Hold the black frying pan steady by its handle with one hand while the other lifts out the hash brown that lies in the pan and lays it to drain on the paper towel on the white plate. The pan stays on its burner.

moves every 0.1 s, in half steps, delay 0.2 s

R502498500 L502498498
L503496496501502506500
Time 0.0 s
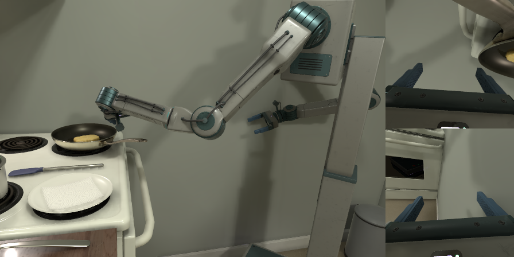C517 R585603614408539498486472595110e717552589 L437579533514554583404527498110e516558460

L503492494501504518500
R502498498 L504486489500508535500
L507482483500512549500
L508478477497516562500
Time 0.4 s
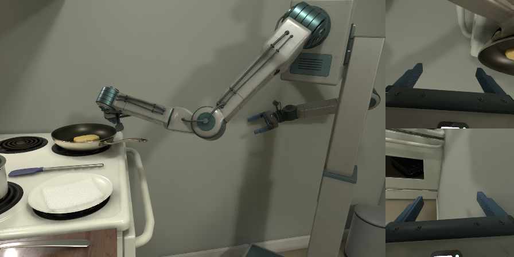C517 R585603614408539498486472595110e717552589 L437578533511555583402518500110e517558458

L511474473495520574500
L511472471492522580500
L511472471488524581500
L509472471482526580500
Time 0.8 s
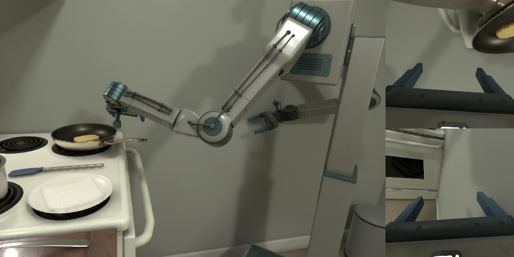C517 R585603614408539498486472595110e717552589 L439575529496559581403479511110e522561449

L509474471479526577500
L509476469475528577500
L512482468471528574500
L512486468467530573500
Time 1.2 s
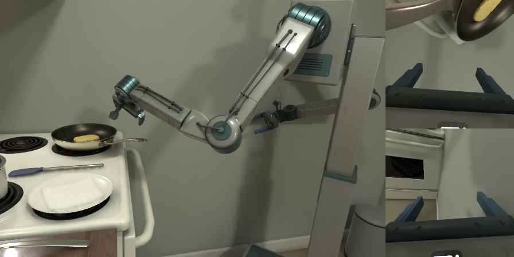C517 R585603614408539498486472595110e717552589 L440571524480562576424441529110e527561440

L512490468463530571500
L512496468460532568500
L512502468456532566500
L512506468453534563500
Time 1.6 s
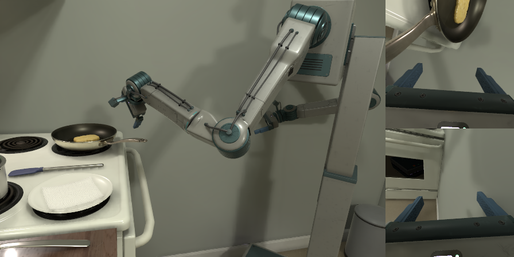C517 R585603614408539498486472595110e717552589 L441569518466565568461425553110e532561433

L512510466449534560500
L512514464446536556500
L514518464444536553500
L514522464441536549500
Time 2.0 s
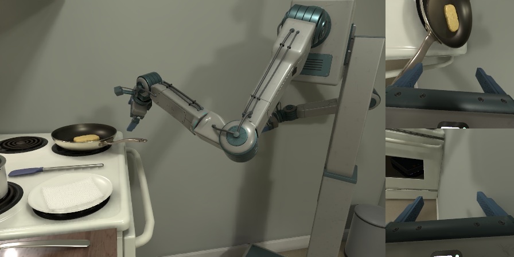C517 R585603614408539498486472595110e717552589 L443571513454569556500436577110e536562429

L514524464439538546500
L514522466438538540500
L514522468441536535500
L513518474451530526500
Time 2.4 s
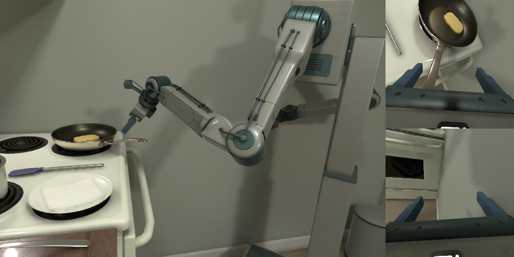C517 R585603614408539498486472595110e717552589 L445576507446572543532470590110e541563428

L510514479462524520500
L507506485476516512500
L505502493487508506500
hold
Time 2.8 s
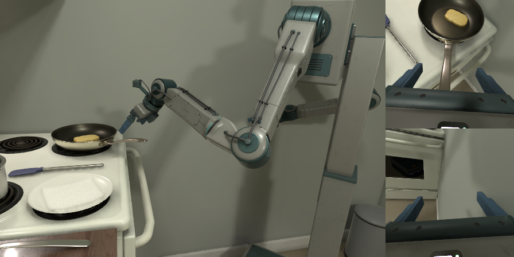C517 R585603614408539498486472595110e717552589 L446578503442574534548497588110e544565429

L502498498
hold
hold
hold
hold
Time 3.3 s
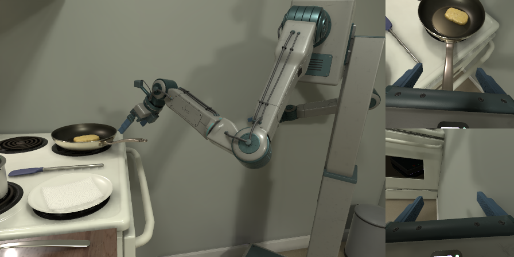C517 R585603614408539498486472595110e717552589 L447579502442574533549500587110e544565429

L504496499
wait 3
L500500500500500502460
L493516505500500502460
L484536509500500500460
L475560514500500500500
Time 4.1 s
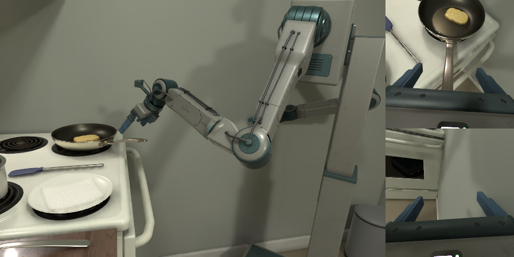C517 R585603614408539498486472595110e717552589 L446579502441574533549500587110e545566429

L471574515500498500460
L475572514498498500478
L482556509500500502460
L491534505500500502500
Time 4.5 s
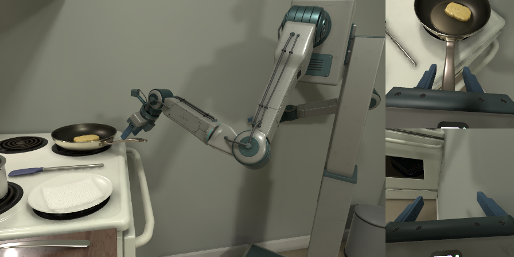C517 R585603614408539498486472595110e717552589 L442591505442574532548500588050e546570437

hold
hold
L500502502
L503500509500494498500
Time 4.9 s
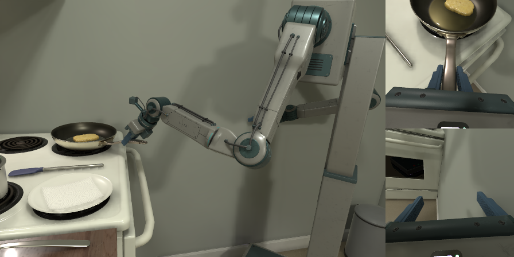C517 R585603614408539498486472595110e717552589 L441595506441574532548501588027e547571439

L509500520500486500500
L514502537500478500500
L520502550500470500500
L522500563500464500500
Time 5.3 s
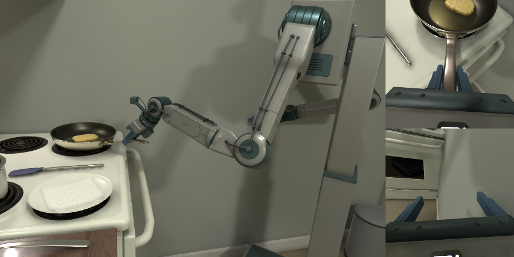C517 R585603614408539498486472595110e717552589 L442595508439574528543501590027e549574444

R498500500498500500500 L521498569500460500500
R484506485490500500500 L520498574502460500500
R467514468479498503493 L515500576502460500500
R439526441463494504500 L513498577502460500500
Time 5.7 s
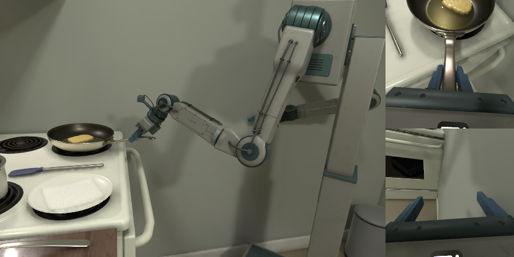C517 R585603613408539497486473595110e716553588 L445595518434574513521501598027e555580465

R415534418447490503485 L507500576502460500500
R398540399433484503500 L503500578502460500500
R391542388425478501492 L497500577502462498500
R394542386421472501500 L494498572502464498500
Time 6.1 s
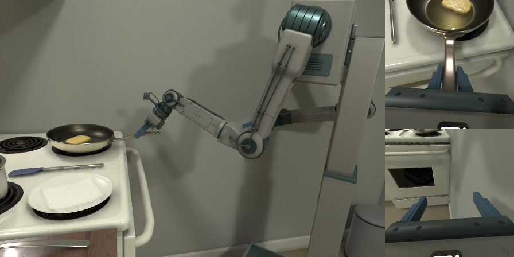C517 R572609602408534484482499598095e702565574 L446595530432574496496501600027e558580489

R397540391419468498493 L493498566502468500500
R402542400419466496500 L493498554502476500500
R403542406419464496492 L493498541502482500529
R403542414422462495500 L496498526
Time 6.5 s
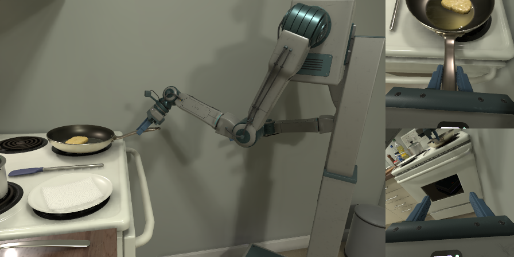C517 R555616584412520456467542585080e678577565 L445595541435574482475502597027e556575506

R398540420422460491493 L498498514
R391536426425460487500
R384528431428458483492 L500494502502502500516
R375510434433456478500 L498476498502504500500
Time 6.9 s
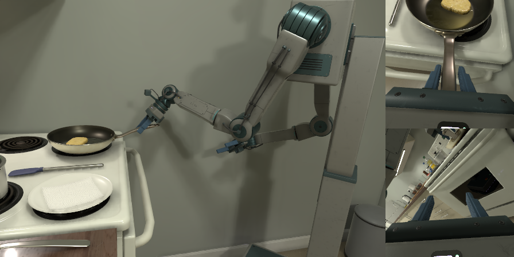C517 R538624571425498434455574549065e649583568 L444595545436574479470501595056e555573510

R370492433440452473493 L493454495502506500510
R366464430449448467500 L474424487502510500500
R366442428458446462500 L448404481500516500532
R373418427473444457500 L411416473500522500500
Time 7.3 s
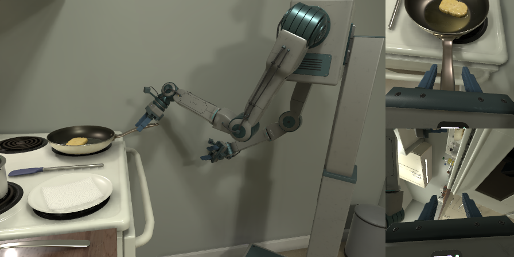C517 R516624560443479421459591506050e614580577 L443589544435574482473500596060e553573509

R380402429485444455500 L376442464500528498517
R390390432500444455500 L355478459501532496500
R395382439509448457500 L347500455501532496511
R405384449519456461500 L353516456501530496500
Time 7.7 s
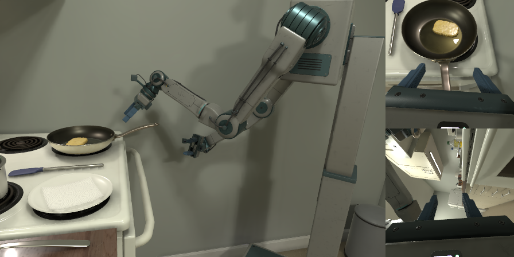C517 R494609548465479409485597484050e584565582 L425579540434575491487501599098e535568502

R416390459525466464500 L363524460500528498500
R434408472525476472500 L390524469502524498500
R452428482521484481500 L419520476502518500500
R475454492514492490500 L454512486
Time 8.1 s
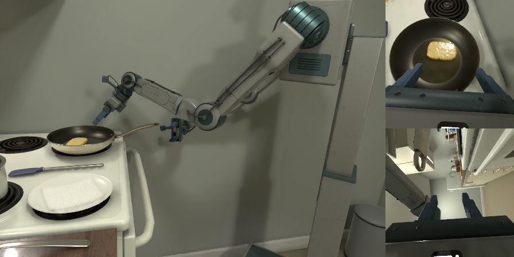C517 R479592540484496401509599494050e567550582 L401583533436576502504501600110e517558493

L481504495500506500500
L496500499
hold
R506494501500500500500
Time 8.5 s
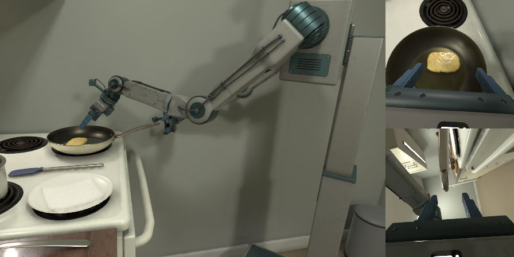C517 R475587539487502401513599501050e563546582 L394585531436577506509500600110e512554492

hold
hold
hold
hold
